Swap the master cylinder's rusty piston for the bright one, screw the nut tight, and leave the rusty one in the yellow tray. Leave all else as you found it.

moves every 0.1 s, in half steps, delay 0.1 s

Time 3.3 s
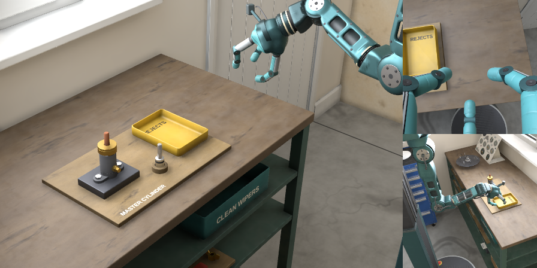C532 R536692639464588530592529524060t500462653i533519652m467519652e615662575

R403442489465524475500
R401444485463526461500
R399448483464530451500
R402454481470530450500
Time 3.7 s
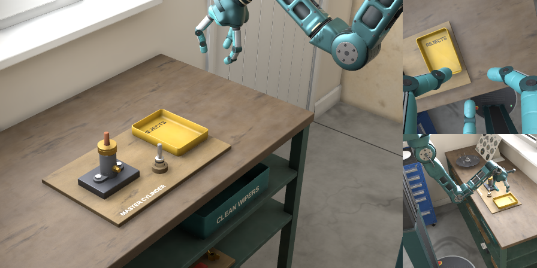C532 R515680636489599512599511501060t500462653i533519652m467519652e591656592

R408460480477526457500
R420472482486520466500
R431490485493516477500
R449506489496510487500
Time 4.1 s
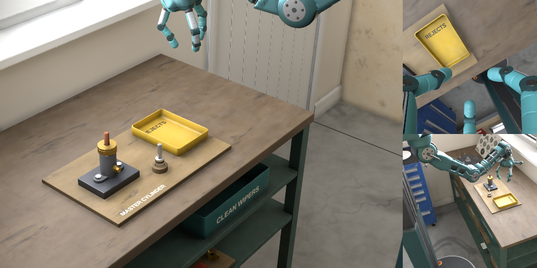C532 R497673631521598497596478483060t500462653i533519652m467519652e560635602

R468516496499506496500
R484516500
hold
hold
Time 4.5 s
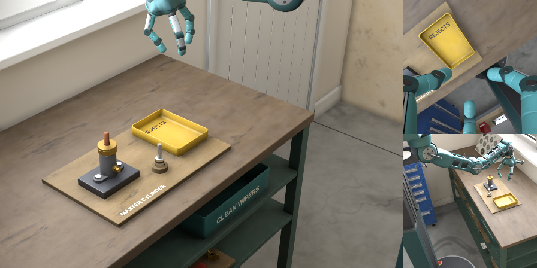C532 R491675630525597495594474479060t500462653i533519652m467519652e552626603

R502500500500500500500
hold
hold
B502500504
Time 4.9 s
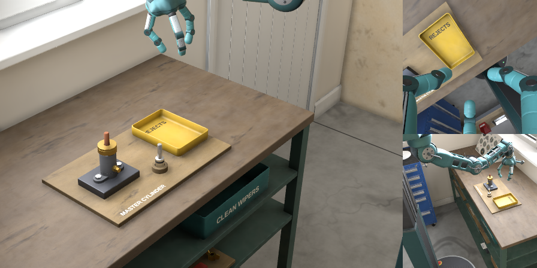C532 R491675630525597495594474479060t500462653i533519652m467519652e552626603

B506500516
B512500532
R496502499 B518501547
R494504499 B522501559
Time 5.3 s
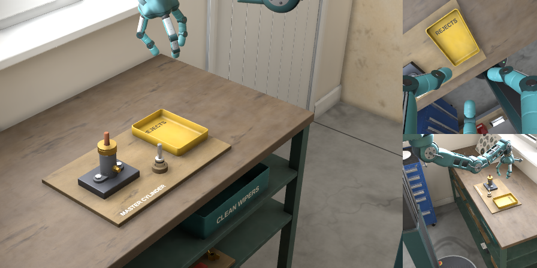C532 R483675621525597497596475487060t500462653i533519652m467519652e546626600

B525502566
R496502499 B527502569
B527502569
B525502565
